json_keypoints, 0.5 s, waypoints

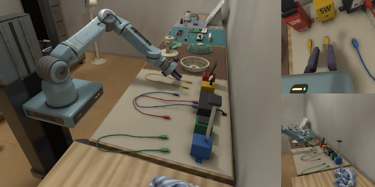R 606 336 60, 81 -12 -57, -14 -99 0, 24. Base. Camera 718 -631 608, -28 78 -56, 95 32 -2
{"arm": {"points": [508.5, 350.0, 128.9, 609.0, 357.5, 60.0, 602.7, 314.2, 60.1]}, "base": [0.0, 0.0, 0.000]}

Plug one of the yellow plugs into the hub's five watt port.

{"arm": {"points": [548.3, 345.6, 85.3, 648.7, 351.9, 16.3, 642.0, 308.7, 16.5]}, "base": [0.0, -0.1, 0.000]}
